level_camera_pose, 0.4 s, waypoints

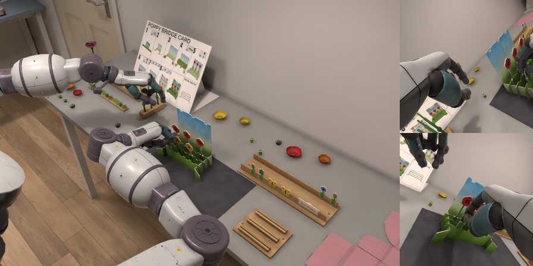R -161 843 946, 42 86 29, 75 -51 43, 0, tips 27 76 142, 30 89 156, 9 55 93. L -212 771 1121, 37 93 7, -91 38 -16, 0, tips 24 -60 149, 30 -96 155, 8 -54 93. Base. Camera 922, -3 64 77, 100 4 0
R460711487542586529575449543000t500500500i500500500m500500500 L447693530537593507409538484000t500500500i500500500m500500500 B500500500

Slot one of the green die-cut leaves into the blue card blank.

R461713488541586529575450543001t500503498i500496500m500500499 L447693530537592507409538483000i500501500
